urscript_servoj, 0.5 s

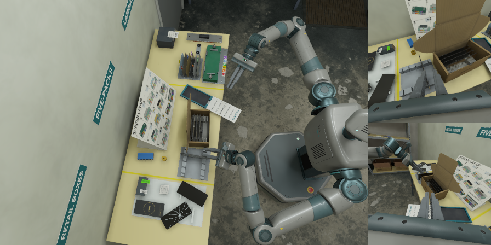R joints 79 87 -54 122 -63 53 -15, 533 -331 227, 56 66 -50, 77 -64 0, 6. L joints 80 24 -65 113 -132 86 56, 696 -8 110, 66 -32 -68, -42 -91 2, 22. Torso joints 503. Base. Camera 734 263 1360, 5 -34 -94, -100 6 -7
servoj([1.3808, 1.5191, -0.9391, 2.1361, -1.0992, 0.9178, -0.2581]) # right
rq_move(242) # right
servoj([1.3911, 0.4165, -1.1414, 1.9679, -2.2953, 1.4930, 0.9688]) # left
rq_move(211) # left
set_torso([0.503])
set_base([0.000, 0.000, 0.0000])

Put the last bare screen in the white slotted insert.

servoj([1.3812, 1.5187, -0.9390, 2.1366, -1.0999, 0.9179, -0.2570]) # right
rq_move(239) # right
servoj([1.4022, 0.3639, -1.1767, 1.9778, -2.3837, 1.6794, 1.1694]) # left
set_base([0.000, 0.000, 0.0001])
